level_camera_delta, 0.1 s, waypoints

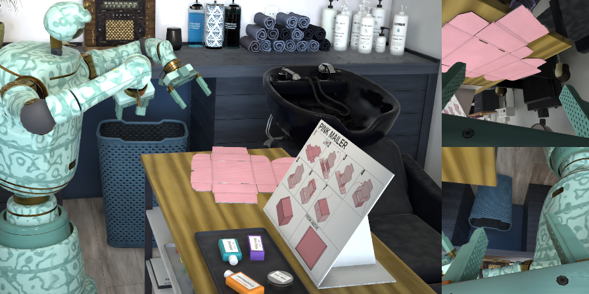R -248 521 1853, -17 74 65, -86 22 -47, 68. L -68 565 2208, 61 70 -37, 70 -26 67, 110. Base. Camera 741, 1 32 95, 100 -4 0

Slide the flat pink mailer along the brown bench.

R522513505524532522500 L520515505498520469500 B500500500
